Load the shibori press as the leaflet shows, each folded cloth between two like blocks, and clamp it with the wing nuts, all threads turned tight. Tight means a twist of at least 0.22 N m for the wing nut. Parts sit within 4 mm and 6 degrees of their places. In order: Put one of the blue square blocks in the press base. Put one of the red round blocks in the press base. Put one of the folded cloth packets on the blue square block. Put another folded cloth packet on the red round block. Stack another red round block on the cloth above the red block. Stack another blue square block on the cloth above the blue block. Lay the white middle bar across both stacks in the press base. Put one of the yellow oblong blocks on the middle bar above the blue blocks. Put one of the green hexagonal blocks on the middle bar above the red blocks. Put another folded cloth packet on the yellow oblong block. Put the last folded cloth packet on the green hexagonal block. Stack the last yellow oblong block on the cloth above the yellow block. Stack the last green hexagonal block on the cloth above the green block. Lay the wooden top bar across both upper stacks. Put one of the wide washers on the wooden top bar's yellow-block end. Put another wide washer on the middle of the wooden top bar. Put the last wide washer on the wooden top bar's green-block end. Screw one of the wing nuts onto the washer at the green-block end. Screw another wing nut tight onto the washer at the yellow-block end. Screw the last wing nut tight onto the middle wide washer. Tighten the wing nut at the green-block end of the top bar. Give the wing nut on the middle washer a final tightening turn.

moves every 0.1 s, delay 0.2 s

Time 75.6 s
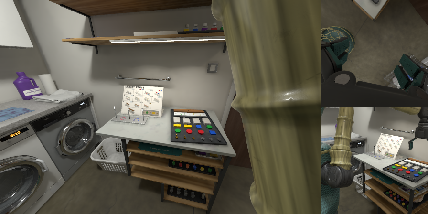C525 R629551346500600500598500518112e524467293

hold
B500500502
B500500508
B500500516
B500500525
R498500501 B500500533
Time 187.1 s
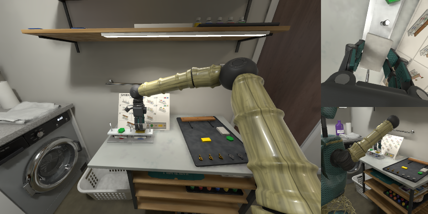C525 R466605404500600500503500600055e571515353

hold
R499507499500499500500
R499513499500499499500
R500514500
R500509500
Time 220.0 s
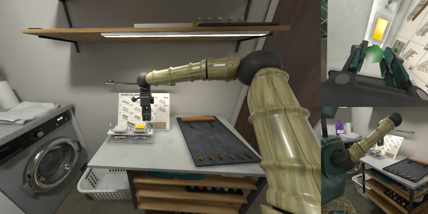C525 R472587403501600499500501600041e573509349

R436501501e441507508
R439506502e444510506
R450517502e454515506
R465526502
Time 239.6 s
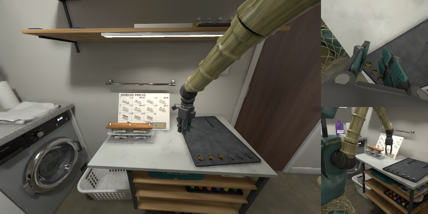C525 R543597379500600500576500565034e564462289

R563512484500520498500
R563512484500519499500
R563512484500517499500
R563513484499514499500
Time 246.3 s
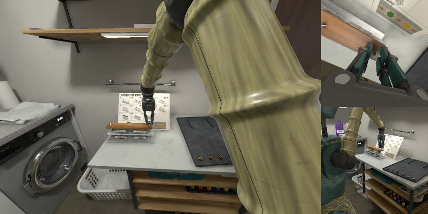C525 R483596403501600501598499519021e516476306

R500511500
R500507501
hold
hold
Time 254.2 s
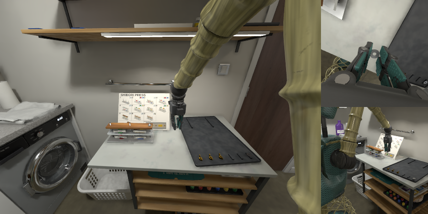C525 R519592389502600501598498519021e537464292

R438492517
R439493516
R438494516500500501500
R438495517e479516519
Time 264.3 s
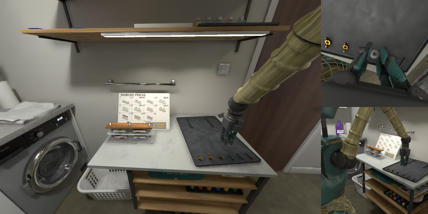C525 R590607373502600501600498509021e575463290

R437489513
R437489513
R436488512
R437488512
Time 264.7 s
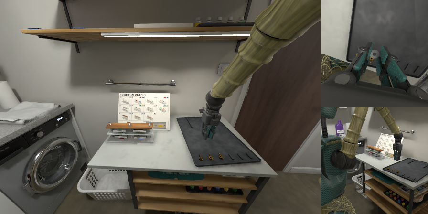C525 R563602378502600501600498509021e558462290

R437488513
R437488513
R437488513
R437489513
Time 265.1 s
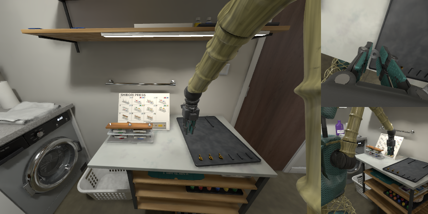C525 R536596383502600501600498509021e542462290

R437489513
R436490513
R436491513
R436492513e474511510
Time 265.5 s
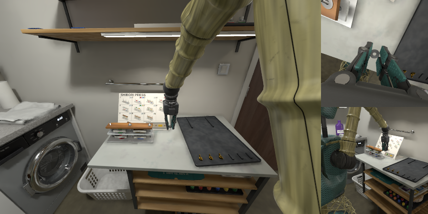C525 R509592389502600501600498509021e527465291

R437492514e484511515
R437493514500500501500e493512521
R437494513e493513523
R436494513e492516525
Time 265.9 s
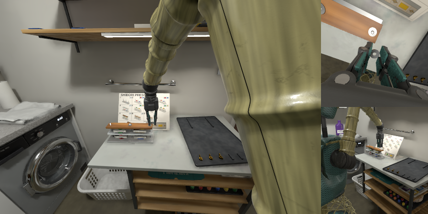C525 R482588394502600501600498509021e518470297

R437495513e491518527
R437496513500500501500e487522528
R437498513e486525530
R436499513e483528531
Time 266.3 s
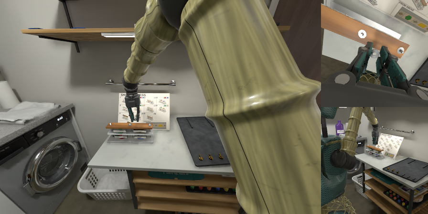C525 R454586400502600500600498509021e512478308

R437500514e480531530
R440503513e481534531
R446507511e484537532
R461512508e489531526
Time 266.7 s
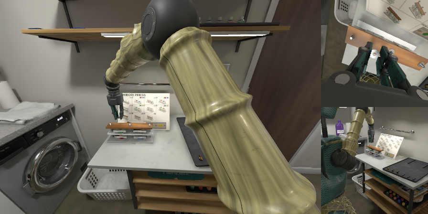C525 R427586405502600500600498509021e504492321

R477515505e492521517
R490510502
hold
hold
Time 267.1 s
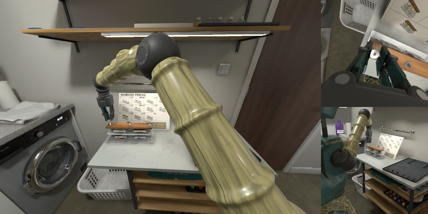C525 R415592407502600500600498509021e499502328

hold
R501503495
R502508489
R502511491
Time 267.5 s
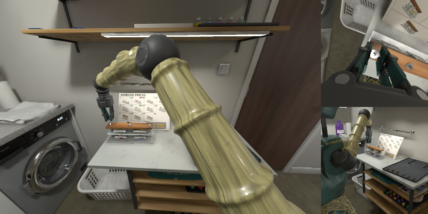C525 R415592407501600501600499509021e500501328

R500512497
R500514500
R500513500
R500507500
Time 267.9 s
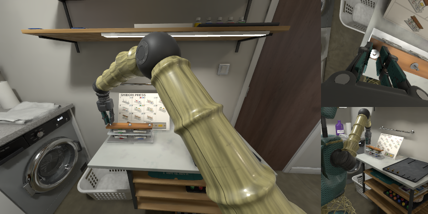C525 R416597404501600501600499509021e500501328

R500502500
hold
hold
hold
hold
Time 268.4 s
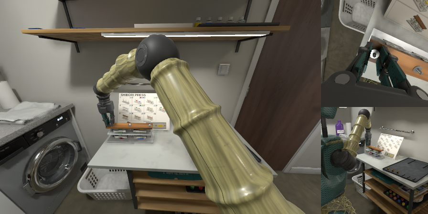C525 R416599404501600501600499509021e499502328

R500500500500500500512
hold
hold
hold
hold
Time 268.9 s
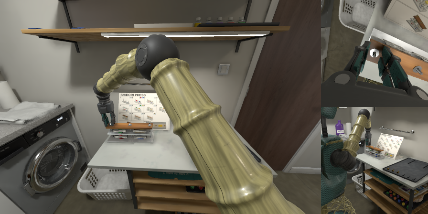C525 R416599405501600501600499509033e499502328

hold
R501487500
R504474499
R516469495500498500500
R530473490500496500493
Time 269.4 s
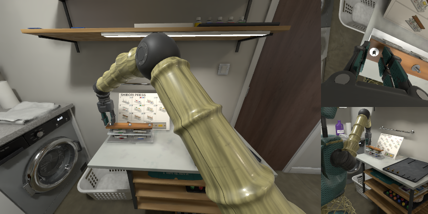C525 R416594404501600501600499509033e500500327

R546483485500490500500e543469491
R556493481500482500500
R557500481500474500500
R554503483499469500500
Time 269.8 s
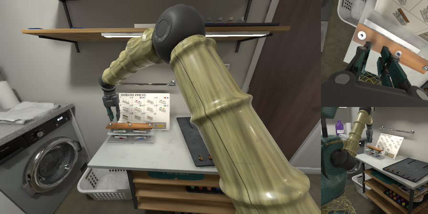C525 R434587399501600501597499524026e517487323

R547504484499467499500
R542504486500467499500e552496506
R539505487500467500500
R539505488500467500500
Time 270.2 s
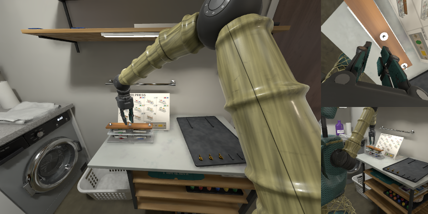C525 R455588392500600502575499566026e542481323

R539505488499467499500
R538505487500467499500
R538507487500467500500
R538507487500467500500e552513506
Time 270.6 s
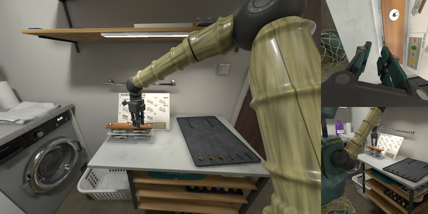C525 R472591387500600502534498594026e563483325

R538507488499467500500
R538507488499467500500
R537508487500467499500
R537508487500467499500
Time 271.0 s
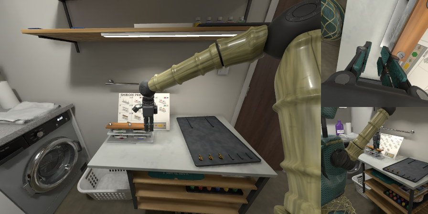C525 R489594381499600501485499599026e586489327

R537508488500467500500e549522499
R538508488500468500500e550524497
R539509488500467500500e547524495
R538508487500467499500e545525493
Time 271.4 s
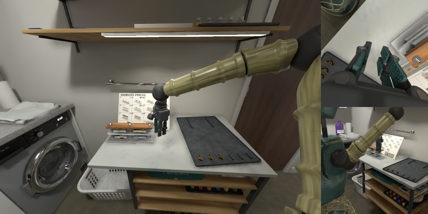C525 R505598376499600501440498580026e607497326

R537508487500467499500
R537509487500467500500
R539509487500467500500
R541509487500467499500
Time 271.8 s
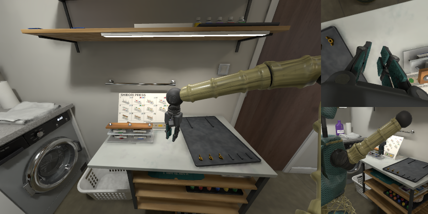C525 R522602370498600501409498541026e627509322

R546511485500468499500e548536478
R552513483500470499500e553543472
R554516482500476500500
R549519484500484500500
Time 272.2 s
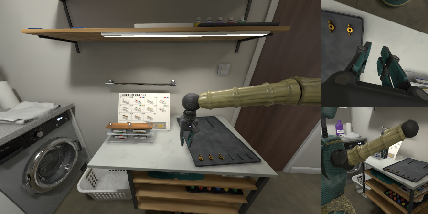C525 R542606364499600500400499494026e649525312

R534520488500491499500
R519518493
R508511498499499498500
hold
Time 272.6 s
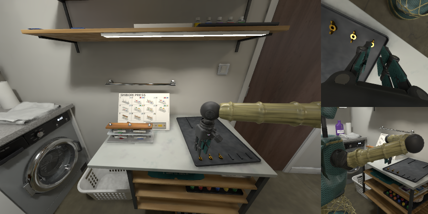C525 R558615359498600500403498478026e663540301

hold
hold
R500510500501504500500
R500520501501508499500
